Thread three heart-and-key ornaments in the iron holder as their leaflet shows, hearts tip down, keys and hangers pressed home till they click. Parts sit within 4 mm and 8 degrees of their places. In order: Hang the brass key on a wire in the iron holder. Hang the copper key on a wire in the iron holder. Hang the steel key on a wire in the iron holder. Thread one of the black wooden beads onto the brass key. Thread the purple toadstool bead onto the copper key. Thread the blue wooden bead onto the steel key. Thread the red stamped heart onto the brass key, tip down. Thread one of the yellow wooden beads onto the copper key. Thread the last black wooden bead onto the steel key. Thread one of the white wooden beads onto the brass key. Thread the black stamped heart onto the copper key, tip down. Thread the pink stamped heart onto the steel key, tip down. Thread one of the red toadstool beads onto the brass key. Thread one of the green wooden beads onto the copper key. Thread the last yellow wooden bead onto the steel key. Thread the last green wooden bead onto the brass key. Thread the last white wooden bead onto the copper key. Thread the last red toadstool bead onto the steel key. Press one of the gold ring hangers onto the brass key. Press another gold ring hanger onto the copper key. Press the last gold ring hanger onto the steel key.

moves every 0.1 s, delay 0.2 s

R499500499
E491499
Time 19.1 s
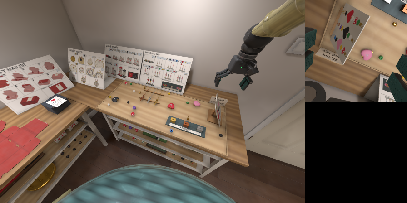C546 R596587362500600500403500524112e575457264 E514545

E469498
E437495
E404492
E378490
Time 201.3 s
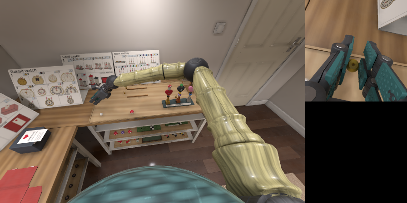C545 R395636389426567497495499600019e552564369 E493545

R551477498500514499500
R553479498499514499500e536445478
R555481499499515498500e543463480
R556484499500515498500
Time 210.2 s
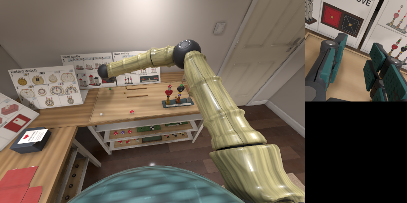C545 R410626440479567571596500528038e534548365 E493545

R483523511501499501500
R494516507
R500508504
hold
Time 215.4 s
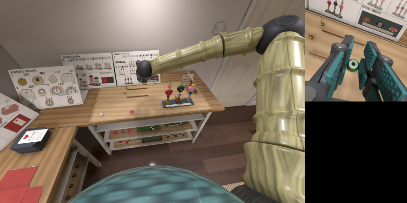C545 R482604410484567573598500522019e600527349 E493545

R553489477499503499500
R553489477499503500500
R551490478499503500500
R546492480500503499500
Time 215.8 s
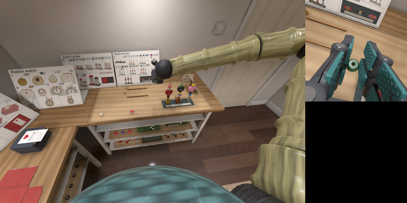C545 R506598400487567573598500518019e623525336 E493545

R535495485500503499500
R523498492e521507481
R513500497
R505502499500501500500
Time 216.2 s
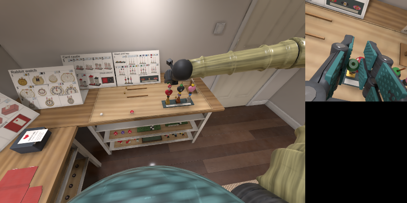C545 R524594392489567574599500514019e643529319 E493545

hold
hold
hold
hold
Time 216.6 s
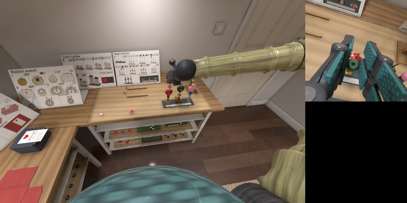C545 R525595392490567574599500514019e644530318 E493545

hold
R500501505
R502501511
R503502517499500500500
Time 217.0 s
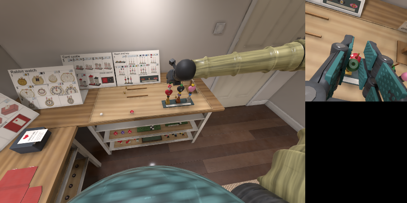C545 R525595392490567574599500514019e644530318 E493545

R503503519
R502505514
R501507507500500499500
R500507502
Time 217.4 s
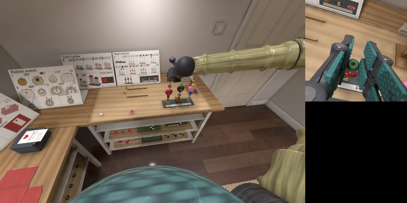C545 R527595399490568573599500513019e643530319 E493545

R500507500500500500500
R500508500
R500507500
hold
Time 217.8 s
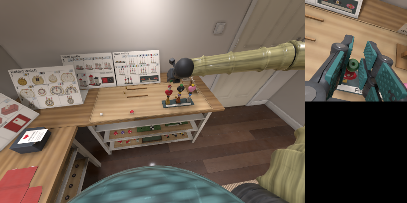C545 R527598401490568573599500513019e643531320 E493545

R499502499
hold
hold
R500506500
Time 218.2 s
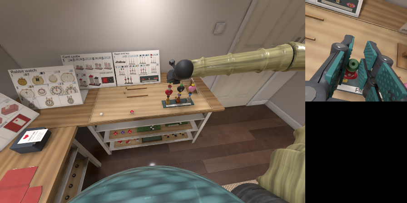C545 R527599400490568573599500513019e643532321 E493545

R500511500
R500512500
R500509500500500500518
hold
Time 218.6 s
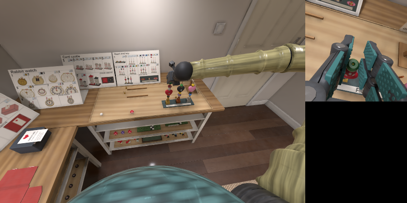C545 R527602401490568573599500513019e643532321 E493545

R499502499
hold
hold
R500501500
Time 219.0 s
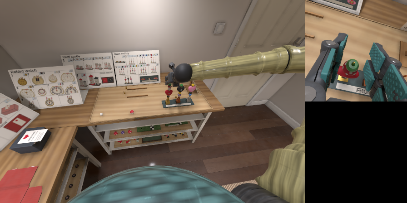C545 R527604400490568573599500513037e643533322 E493545

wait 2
R500497496
R501492490
R501485482
R497481476
R484483471
